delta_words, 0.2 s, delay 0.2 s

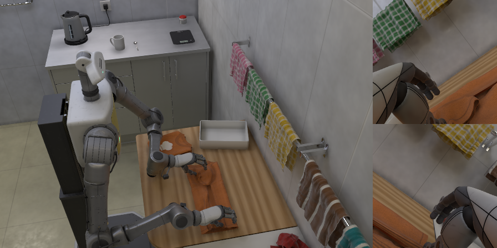R 137 1346 971, 59 80 12, 79 -60 16, 44, tips 14 21 134, 25 81 135, 7 81 135, -11 82 131. L 27 1339 1268, 58 81 12, -79 59 -16, 45, tips 14 -20 134, 25 -81 135, 6 -81 136, -11 -81 131. Base. Camera 1400, -2 63 77, 100 3 0

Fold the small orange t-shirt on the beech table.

R left 16 up 21 near 7 tipnear 2 ccw 6 tipleft 6t500500500r500500500 L right 2 up 25 near 24 tipnear 1 cw 8 tipleft 8 open 1t500500500i500499500m500500500r500501501
